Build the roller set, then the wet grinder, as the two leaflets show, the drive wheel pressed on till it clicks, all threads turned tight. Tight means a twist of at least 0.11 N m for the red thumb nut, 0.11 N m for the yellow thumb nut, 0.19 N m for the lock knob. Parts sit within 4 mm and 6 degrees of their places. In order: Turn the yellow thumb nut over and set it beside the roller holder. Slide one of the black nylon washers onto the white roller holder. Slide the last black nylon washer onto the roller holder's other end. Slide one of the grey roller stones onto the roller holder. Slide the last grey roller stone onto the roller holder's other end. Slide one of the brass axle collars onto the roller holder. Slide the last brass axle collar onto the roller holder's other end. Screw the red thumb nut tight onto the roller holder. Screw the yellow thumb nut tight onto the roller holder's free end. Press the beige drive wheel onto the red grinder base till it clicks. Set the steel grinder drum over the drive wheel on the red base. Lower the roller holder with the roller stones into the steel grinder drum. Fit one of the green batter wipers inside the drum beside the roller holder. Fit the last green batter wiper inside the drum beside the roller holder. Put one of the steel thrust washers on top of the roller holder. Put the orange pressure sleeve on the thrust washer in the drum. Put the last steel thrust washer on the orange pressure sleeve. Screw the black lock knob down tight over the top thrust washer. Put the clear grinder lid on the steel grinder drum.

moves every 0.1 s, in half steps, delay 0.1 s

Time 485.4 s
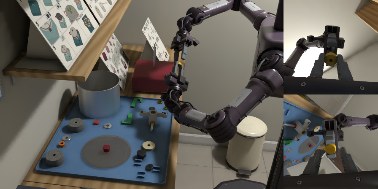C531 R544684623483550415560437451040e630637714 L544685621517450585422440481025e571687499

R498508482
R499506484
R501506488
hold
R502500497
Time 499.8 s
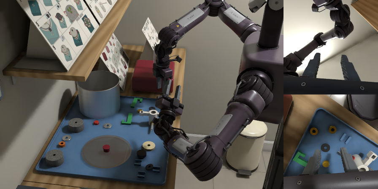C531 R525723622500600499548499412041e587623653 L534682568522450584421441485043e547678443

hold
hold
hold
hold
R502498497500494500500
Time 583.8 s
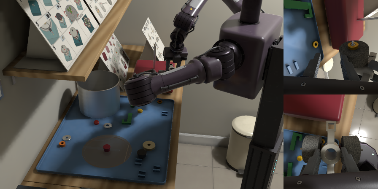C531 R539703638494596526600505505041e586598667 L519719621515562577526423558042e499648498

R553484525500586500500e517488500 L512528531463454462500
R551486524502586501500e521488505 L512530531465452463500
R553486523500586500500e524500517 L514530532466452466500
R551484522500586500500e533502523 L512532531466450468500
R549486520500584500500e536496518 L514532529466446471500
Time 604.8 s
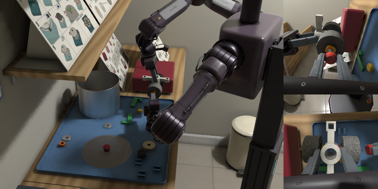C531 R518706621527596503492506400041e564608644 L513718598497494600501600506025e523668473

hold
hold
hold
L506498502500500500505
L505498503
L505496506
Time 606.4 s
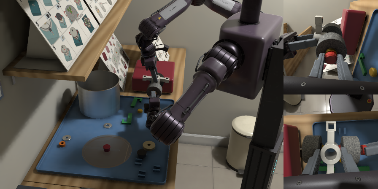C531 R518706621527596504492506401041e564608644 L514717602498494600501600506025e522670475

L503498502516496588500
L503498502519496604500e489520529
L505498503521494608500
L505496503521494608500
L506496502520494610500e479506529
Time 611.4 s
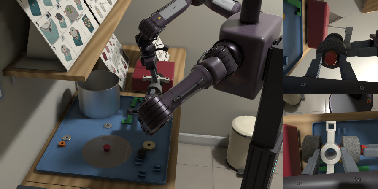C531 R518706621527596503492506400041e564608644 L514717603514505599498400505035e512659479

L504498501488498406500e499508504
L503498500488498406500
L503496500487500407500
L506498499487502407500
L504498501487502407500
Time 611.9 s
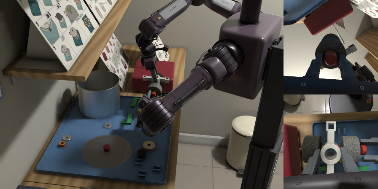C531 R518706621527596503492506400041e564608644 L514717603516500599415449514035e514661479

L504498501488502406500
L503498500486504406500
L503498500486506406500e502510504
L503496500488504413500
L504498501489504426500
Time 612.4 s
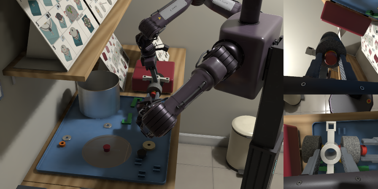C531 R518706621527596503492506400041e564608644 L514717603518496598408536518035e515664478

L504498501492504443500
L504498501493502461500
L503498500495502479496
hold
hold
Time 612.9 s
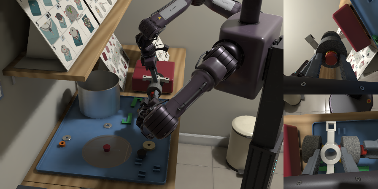C531 R518706621527596503492506400041e564608644 L514717603518495598437576516035e517666478

hold
hold
L504498501500500500496
hold
L504498501500500500496
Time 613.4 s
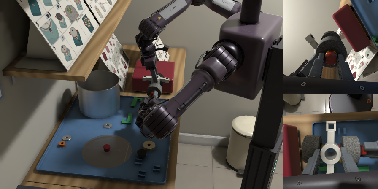C531 R518706621527596503492506400041e564608644 L514717602518495598437576516027e517666478

hold
L504498501502500501496
hold
L504498501500500500496
L504498501504498522500
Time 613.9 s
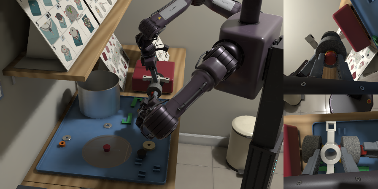C531 R518706621527596503492506400041e564608644 L514717603518494598437576516025e517666478

L504498501514496564500
L503498500518496592500e487494511
L503498500518494599500
L504498501520494600500
L504498501520494600500
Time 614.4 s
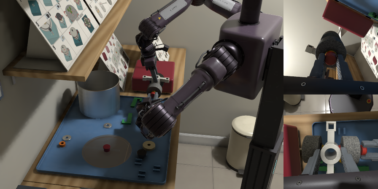C531 R518706621527596503492506400041e564608644 L514717603518495598405524519025e515665479

L504498501520494600500e489494512
L504498501520494600500
L504498501520494600500
L503498500520494600500
L503498500520494600500
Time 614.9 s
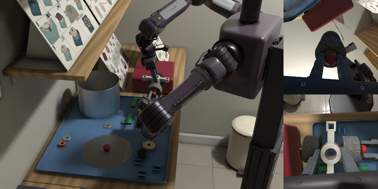C531 R518706621527596503492506400041e564608644 L514717603518494598420441511025e513664481

L504498501520494600500e487494515
L504498501520494600500
L503496502520494600500
L503498502520494600500
L504498501520496600500
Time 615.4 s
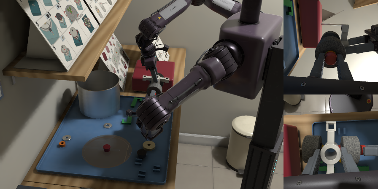C531 R518706621527596503492506400041e564608644 L514717603518494598512401492025e511662483

L503498500520494600500e487492515
L503496500520494600500
L503496502520494600500
L503498502520494600500
L504498501520494600500
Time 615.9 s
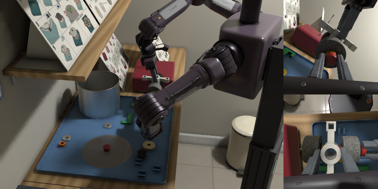C531 R517706621527596503492505400041e565608644 L514717603518495598587455482025e508660486

L504498501520494600500
L504496501520496600500
L504496501520496600500
L504498501516496578500
L504498501508498537500
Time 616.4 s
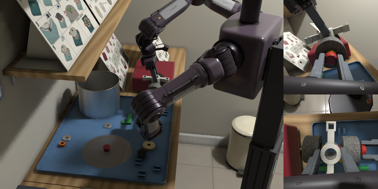C531 R518706621527596503492505400041e565608644 L514717603518495598591539485025e506658488

hold
hold
L504498501500500500510
hold
hold
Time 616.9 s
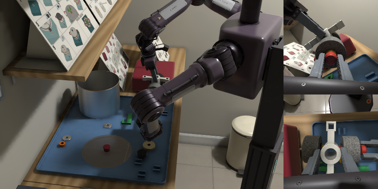C531 R518706621527596503492505400041e564608644 L514717603518495598578562489025e506658489

hold
L503498500500500493500
L503498500491502457500
L503498500484506420500
L506498499481506403500
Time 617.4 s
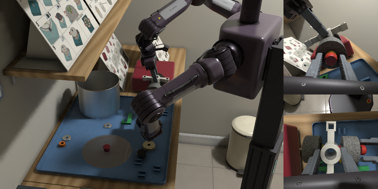C531 R517706621527596503492506400041e564608644 L514717603518494598590542486035e506659488

L504498501480506400500
L503498500480506400500
L503498500480506400500
L504498501480506400500e505506496
L504498501479506402500
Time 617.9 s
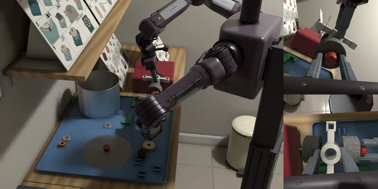C531 R518706621527596503492506400041e564608644 L514717603518494598584448481035e509661485

L503498500479506402500
L504498498480506400500
L503498500480506400500
L504498501480506400500
L504498501479504399500e504506498
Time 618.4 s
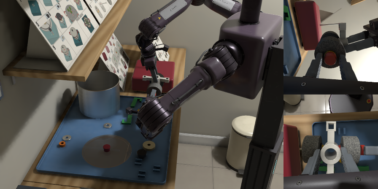C531 R518706621527596503492506400041e564608644 L514717603518494598504400493035e512663482

L503498500479506399500
L502498501480506400500
L503500500479506402500
L506498499479506402500
L506498499480506400500
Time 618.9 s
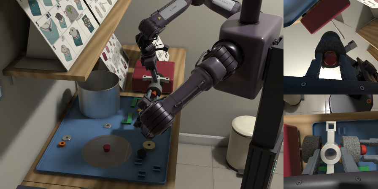C531 R518706621527596503492506400041e564608644 L514717603518495598420441511035e514665480

L504498501480506400500e503506500
L502498501480506400500
L502498501480506400500
L506498499480506400500
L506498499480506400500
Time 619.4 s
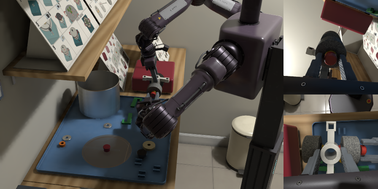C531 R517706621527596503492506400041e564608644 L514717603518494598408534519035e516666479

L503498500480506407496e504506501
L503498500489504443500
L502498501497500480500
hold
hold
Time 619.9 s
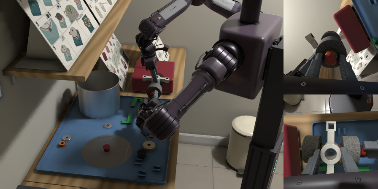C531 R518706621527596503492506400041e564608644 L514717603518494598440579516032e518667478

L506498499499500502496
hold
L503498500502500501496
hold
L503496502500500500496
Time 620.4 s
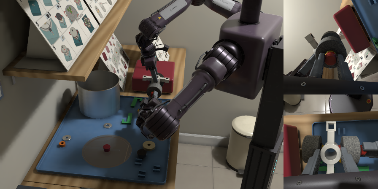C531 R518706621527596503492506400041e564608644 L514717603518494598440578516025e518667478

L504496501
L504496501500500500496
L503498500501500508500
L503498500509498543500
L504498501516496580500
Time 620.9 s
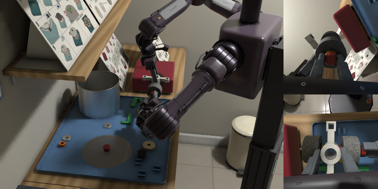C531 R517706621527596503492505400041e564608644 L514717603518494598435574516025e518667478

L504498501519494597500
L504498501520494600500e487494511
L504498501520494600500
L504496501520494600500
L504498501520494600500
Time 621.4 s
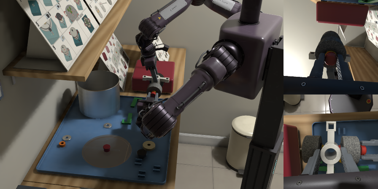C531 R518706621527596503492505400041e564608644 L514717603518494598402490517025e516666479

L504498501520496600500
L504498501520496600500e486492512
L504498501520494600500
L504498501520494600500
L504498501520494600500
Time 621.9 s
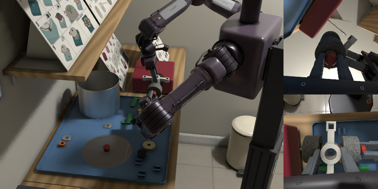C531 R518706621527596503492505400041e564608644 L514717603518494598452412504025e513664481

L504498501520494600500
L504498501520494600500e487494515
L504498501520496600500
L502498501520496600500
L504498501520494600500
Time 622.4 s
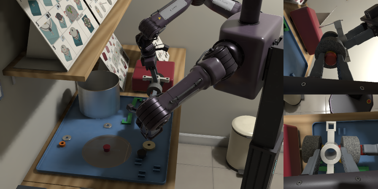C531 R518706621527596503492506400041e564608644 L514717603518494598545411487025e511662483

L504498501520494600500
L504498501520494600500
L503498500520494600500e487494518
L503498500520494600500
L503498502520496600500
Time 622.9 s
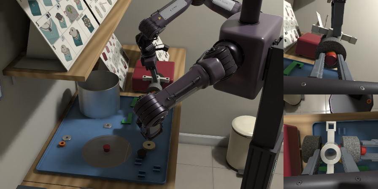C531 R518706621527596503492506400041e564608644 L514717603518494598598488482025e508660486

L504498501520494600500
L504498501518494592500
L504498501511498557500
L503496500505500521500
hold
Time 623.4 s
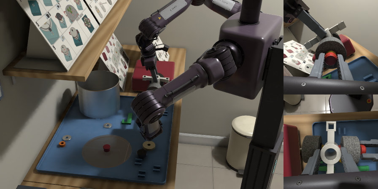C531 R518706621527596503492506401041e564608644 L514717603518494598580558488025e506659488

L504498501
L504498501500500500510
hold
hold
hold
hold
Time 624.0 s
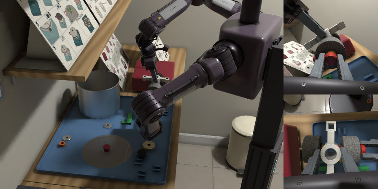C531 R518706621527596503492506400041e564608644 L514717603518494598580559489026e506659488

hold
L504498501497500493500
L504498501491502457500e500504503
L503498500484504420500
L503498500481506403500
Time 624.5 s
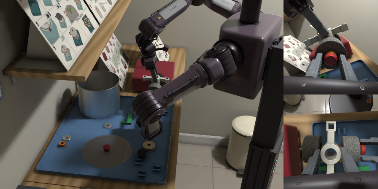C531 R518706621527596503492506400041e564608644 L514717603518494598591538486035e507659488

L504498498480506400500
L504498498480506400500
L504498501480506400500e505508496
L504498501479506402500
L503498500479506402500
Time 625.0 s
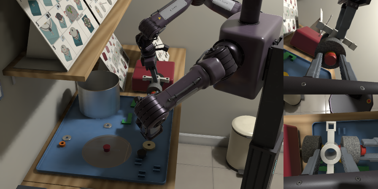C531 R518706621527596503492506400041e564608644 L514717603518494598582445481035e509661485

L503498500480506400500
L503498500480506400500
L503498500480506400500e504506498
L504498501479506399500
L503498502479506399500
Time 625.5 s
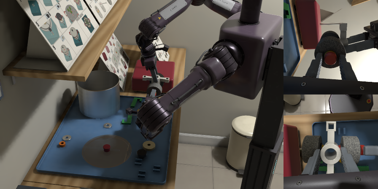C531 R518706621527596503492506400041e564608644 L514717603518494598500400494035e512663482

L504500501480506400500
L503498500479506402500
L503498500479506402500
L503498500480506400500e504506498
L504498501480506400500
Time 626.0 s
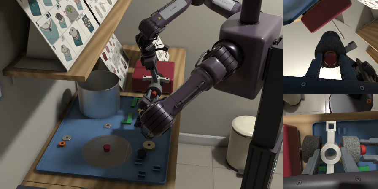C531 R518706621527596503492506400041e564608644 L514717603518494598418444512035e514665480

L504498501480506400500
L503498500480506400500
L503498500480506400500
L506498499479506402500e504504498
L504498501479506402500
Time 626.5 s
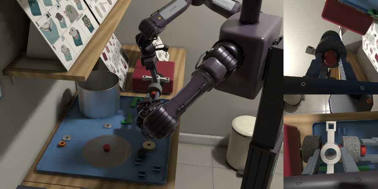C531 R518706621527596503492506400041e564608644 L514717603518494598409537519035e517667479

L502498501481506406496
L503498500489504440500
hold
hold
L504498501500500500496
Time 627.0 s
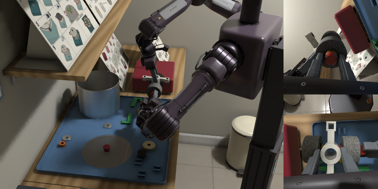C531 R518706621527596503492506400041e564608644 L514717603518494598443581515031e518668477

L504498501500500500496
L504498501500500500496
L504498501499500502496
L504498501500500503496
L503498500502500501500
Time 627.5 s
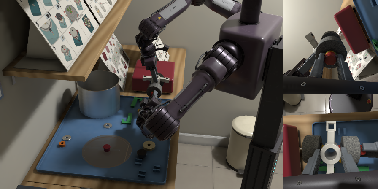C531 R518706621527596503492505400041e564608644 L514717603518494598443581515025e518668477

L503498500503500507496
L504498501509498543500
L504498501516496580500
L504498501518494596500e487492511
L504498501518494599500
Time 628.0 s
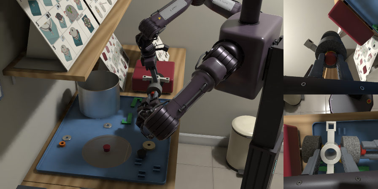C531 R518706621527596503492506400041e564608644 L514717603518494598415550519025e517668478

L503498500520494600500
L503498500520494600500
L504498501520494600500
L504498501520494600500e486494512
L504498501520494600500
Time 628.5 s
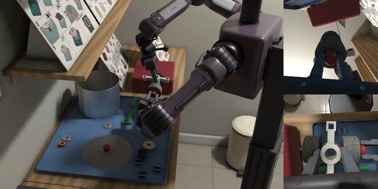C531 R518706621527596503492506400041e564608644 L514717603518494598411457514025e515666480

L503496500520494600500
L504498501520494600500
L504498501521494601500
L503498500520494600500
L503498500520494600500e487492515
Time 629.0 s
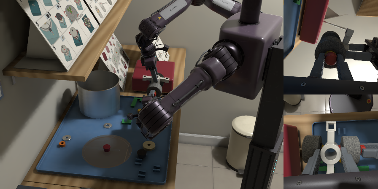C531 R518706621527596503492506400041e564608644 L514717603518494598485401497025e513664482

L504498501520494600500
L503498502520494600500
L504498501521494598505
L503496500521494598500
L503496500520494600500
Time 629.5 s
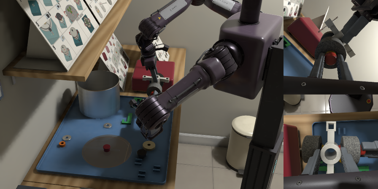C531 R518706621527596503492505400041e564608644 L514717603518494598571432483025e510662484

L504496501521494601500e487494518
R504494501 L504498501520494600500
L503498502520494600500
L504498501520494600500
L504496501519494594500
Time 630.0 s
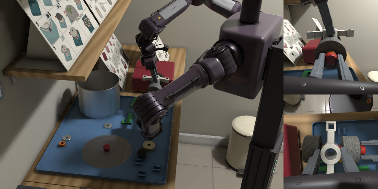C531 R517706621527596503492505400041e564608644 L514717603518494598596522484025e507660487

L504496501513496558500
L506498499505500521505
hold
hold
L504498501
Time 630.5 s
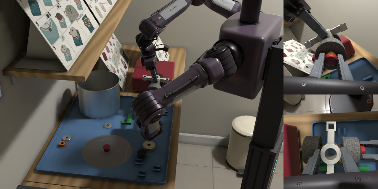C531 R518706621527596503492506400041e564608644 L514717603518494598583555489025e507659488

hold
hold
hold
hold
L504498501499500502512
hold
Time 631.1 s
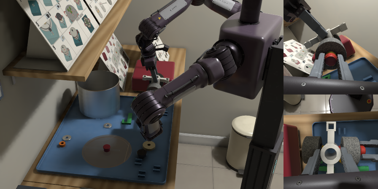C531 R518706621527596503492506400041e564608644 L514717603518494598583555489025e507659488

hold
hold
hold
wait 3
L503498495
L501500488
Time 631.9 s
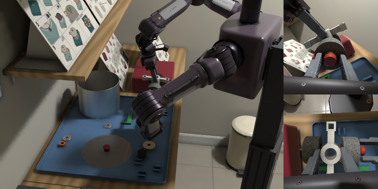C531 R517706621527596503492506400041e564608644 L514717603518494598582555488037e507659488

L498502479496500499500e499488494
L493508473488500496500
R506490502500494500500 L487514481475500494500
R508486506500486500500 L487522498460498491500e506462470
R514480512502472501500 L488526516448496487505e501462481
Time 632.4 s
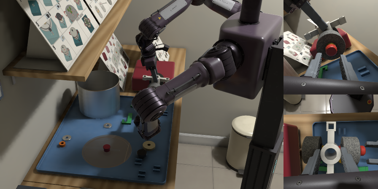C531 R518706621527596504494506400041e564607644 L512719598518504598584552483037e507654484

R520472519502452501500 L489532526439494486500
R526464526500436500500 L486532530436492486500
R528458532500424500500e529444491 L486532530437490489500
R530458534500418500500e536438491 L486532527435486491500
R531456532501418498500e542442496 L485532524434482492500
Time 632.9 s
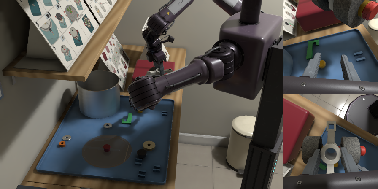C531 R523699628519596518550506414041e570597644 L507729606515558580592522467042e504644487

R530456531500416500500e549446500 L484530523436480494500
R528456530500416500500e557446506 L484528523438478498500
R528456530502416501500e562450510 L484526523438476500500
R527456527500416500500e569456517 L485524521438474500500
R529456525500418500500e571474541 L487522518442476503500
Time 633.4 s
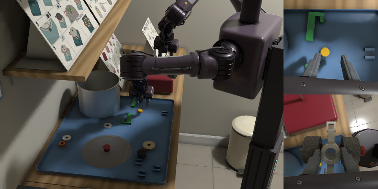C531 R529690636502596527595506470041e586581646 L501736612507591542598502478042e494636517

R529456525500416500500e574496565 L488518516449478506500
R529456525500416500500e578512577 L492512511461482507500
R528456523500416500500e582522581 L497506505475488504500
R528456520500416500500e585532578 L499502502486494502500
R527456517502416501500e587544571
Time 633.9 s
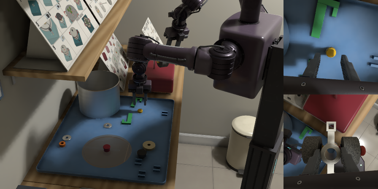C531 R536680644482596520587506549041e608580664 L498741616500600502600500497042e499635549

R527456517500416503500e584554565
R529458518499414502500e580550550
R529460518500420500500e564548538
R526464516502430501500e549540525
R519470511500444500500e533522512
